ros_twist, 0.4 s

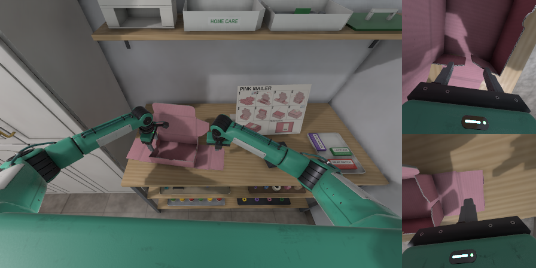R 566 -65 97, 11 0 -99, -5 -100 -1, 0. L 592 276 85, -1 -1 -100, -100 6 1, 69. Base. Head 2 52. Camera 130 2 779, 61 2 -79, 4 -100 0

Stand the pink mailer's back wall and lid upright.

right_twist: {linear: {x: -0.009, y: -0.148, z: -0.134}, angular: {x: -0.10, y: 0.24, z: 0.01}}
right_gripper: {position: 0.000}
left_twist: {linear: {x: 0.000, y: -0.001, z: 0.000}, angular: {x: 0.00, y: 0.00, z: 0.00}}
left_gripper: {position: 0.070}
cmd_vel: {linear: {x: 0.000, y: 0.000}, angular: {z: 0.000}}
head: {pan: 0.00, tilt: 0.00}
